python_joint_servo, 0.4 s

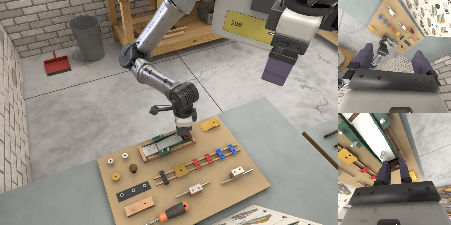R joints 25 32 -61 123 39 -103 123, 326 -116 88, 0 1 -100, -80 -59 0, 24. L joints 111 35 -78 117 116 -102 -5, 390 110 533, 0 0 -100, 100 -2 0, 94. Torso joints 463. Base. Camera 807 115 808, -56 -33 -76, -52 86 0
right.servo_j([0.441, 0.566, -1.062, 2.146, 0.681, -1.802, 2.148])
right.gripper.move(0.024)
left.servo_j([1.930, 0.607, -1.364, 2.034, 2.024, -1.789, -0.080])
left.gripper.move(0.094)
torso.move(0.463)
base.move(0.000, 0.000, 0.000)

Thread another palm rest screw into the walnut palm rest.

right.servo_j([0.553, 0.474, -0.942, 1.905, 0.743, -1.810, 2.176])
